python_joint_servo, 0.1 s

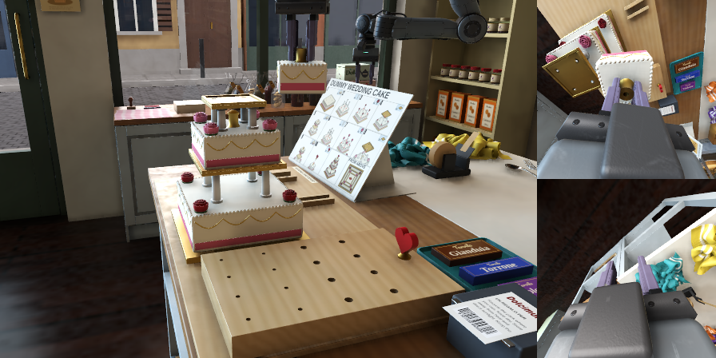R joints -30 6 -1 127 34 -99 54, 249 -298 987, -1 1 -100, -100 -9 1, 40. L joints 8 113 -47 106 -47 12 12, 264 618 1133, 0 0 -100, -100 -5 0, 24. Torso joints 647. Base. Camera 40 1490 1182, 30 -90 -32, -95 -32 0
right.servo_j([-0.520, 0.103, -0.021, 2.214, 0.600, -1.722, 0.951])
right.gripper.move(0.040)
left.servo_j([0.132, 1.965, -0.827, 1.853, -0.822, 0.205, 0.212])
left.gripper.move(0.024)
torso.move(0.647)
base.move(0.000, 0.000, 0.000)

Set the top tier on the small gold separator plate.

left.servo_j([0.080, 1.952, -0.738, 1.806, -0.863, 0.231, 0.047])
left.gripper.move(0.000)
